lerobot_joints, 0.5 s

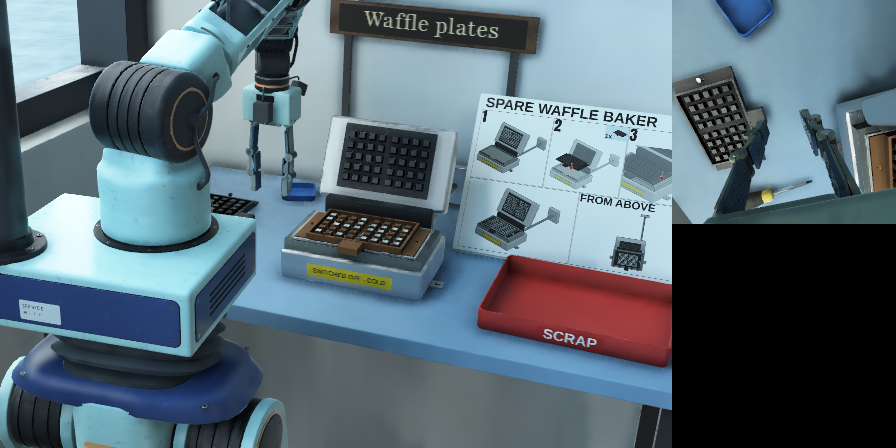R joints 13 66 36 66 -38 60 31, 662 59 95, 0 0 -100, -10 -100 0, 50. Torso joints 431. Base. Camera -936 -456 713, 90 22 -39, 25 -97 4
{"j1.pos": 13.1, "j2.pos": 65.8, "j3.pos": 36.0, "j4.pos": 65.6, "j5.pos": -38.2, "j6.pos": 59.6, "j7.pos": 30.9, "grip.pos": 36, "t1.pos": 431.0, "forward.pos": 0.0, "left.pos": 0.0, "turn_left.pos": 0.0}

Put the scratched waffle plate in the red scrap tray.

{"j1.pos": 26.4, "j2.pos": 47.5, "j3.pos": 39.8, "j4.pos": 95.0, "j5.pos": -36.8, "j6.pos": 51.7, "j7.pos": 33.3, "grip.pos": 36, "t1.pos": 430.8, "forward.pos": 0.0, "left.pos": 0.0, "turn_left.pos": 0.0}
